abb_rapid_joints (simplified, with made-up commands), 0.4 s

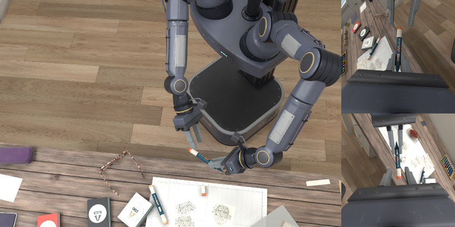R joints -40 72 -4 66 49 22 58, 529 308 142, 20 72 -66, 84 23 50, 36. L joints 52 41 15 87 37 45 20, 525 400 107, 53 -54 -65, -84 -22 -50, 15. Torso joints 507. Camera 798 672 1342, -20 -39 -90, -79 61 -8
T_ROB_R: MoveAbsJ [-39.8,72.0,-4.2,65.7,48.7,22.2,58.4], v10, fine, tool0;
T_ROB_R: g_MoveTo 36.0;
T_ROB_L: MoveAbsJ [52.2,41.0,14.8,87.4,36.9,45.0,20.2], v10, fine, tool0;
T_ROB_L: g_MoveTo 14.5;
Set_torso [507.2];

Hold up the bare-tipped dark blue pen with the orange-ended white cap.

T_ROB_R: MoveAbsJ [-40.3,73.8,-4.5,63.5,48.6,22.3,59.2], v30, fine, tool0;
T_ROB_L: MoveAbsJ [52.1,41.1,14.7,87.3,36.9,45.1,20.4], v10, fine, tool0;
T_ROB_L: g_MoveTo 0.0;
